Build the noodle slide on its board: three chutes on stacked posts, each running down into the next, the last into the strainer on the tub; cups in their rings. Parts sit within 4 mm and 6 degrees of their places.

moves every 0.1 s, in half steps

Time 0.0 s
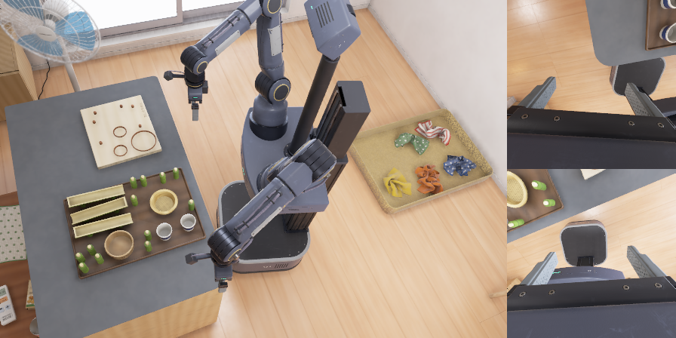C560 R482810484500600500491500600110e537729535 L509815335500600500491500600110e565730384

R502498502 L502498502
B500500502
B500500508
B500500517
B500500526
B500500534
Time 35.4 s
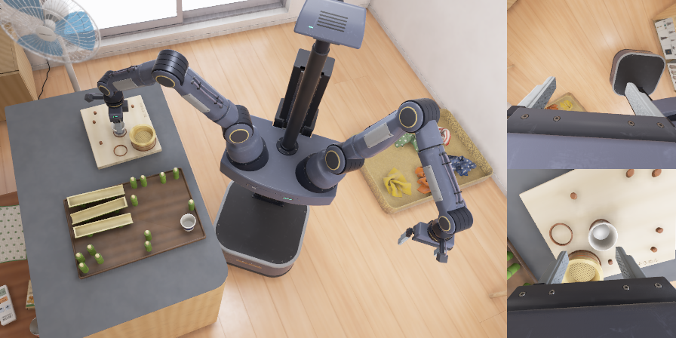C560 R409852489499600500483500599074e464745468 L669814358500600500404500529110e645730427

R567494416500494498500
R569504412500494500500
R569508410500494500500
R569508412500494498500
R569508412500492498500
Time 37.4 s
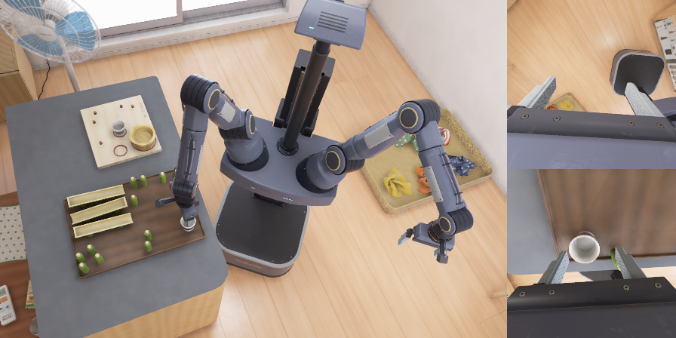C560 R479862398499600501461499592074e488735438 L669815357500600500404500529110e645730427

R515516481
hold
R500500502
hold
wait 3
R498500504
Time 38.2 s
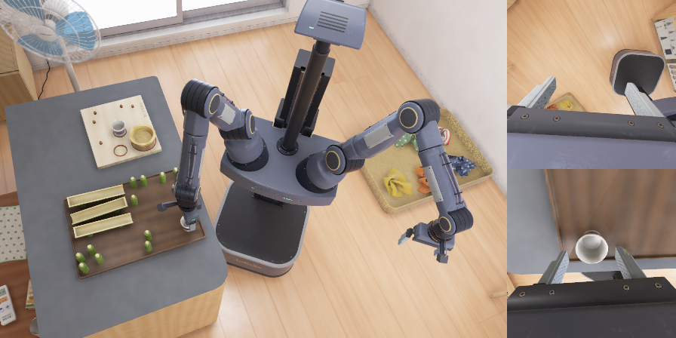C560 R480863396500600500461500592074e489737435 L669815357500600500404500529110e645730427

hold
R498500502
hold
hold
R500518502
R500538502
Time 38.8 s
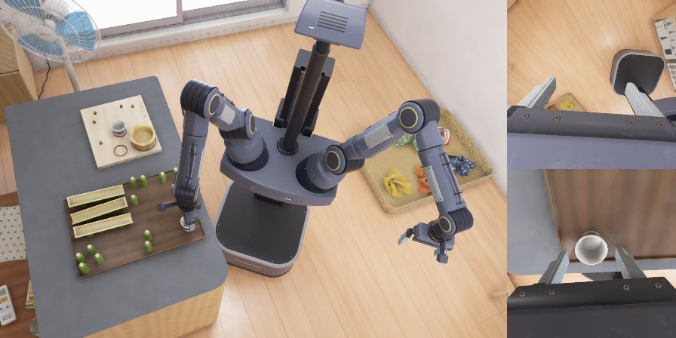C560 R480864396500600499461500592074e488737434 L669815358500600500404500529110e645730427

R500544502
R500534500500500500460
R500520502500500500460
R500510502500500500460
hold
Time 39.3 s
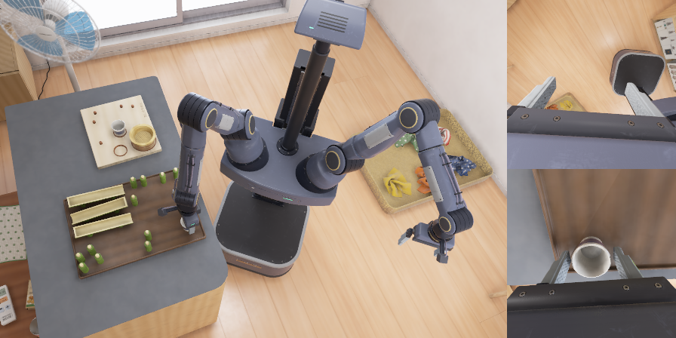C560 R480872396500600500461500592060e487742427 L669815357500600500404500529110e645730427

R500500502500500500460
R500500502500500500490
R500500502500500500490
R500500502500500500490
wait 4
R498474504
R494444508
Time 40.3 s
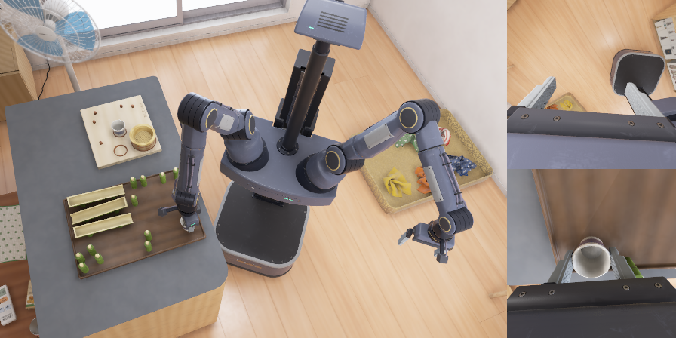C560 R480871396500600500461500592055e487741428 L669815357500600500404500529110e645730427

R479422523498502500500
R460418545
R440438566500504500500
R427464577502506500500
R423484583502508500500
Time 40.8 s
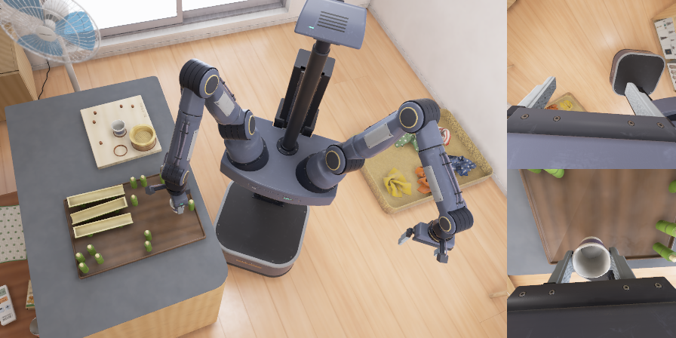C560 R468855409500600500463500593055e487733451 L669815358500600500404500529110e645730427

R421490585500506500500
R419492589500506500500
R419492587500506500500
R421492583500506500500
R419492587500506500500
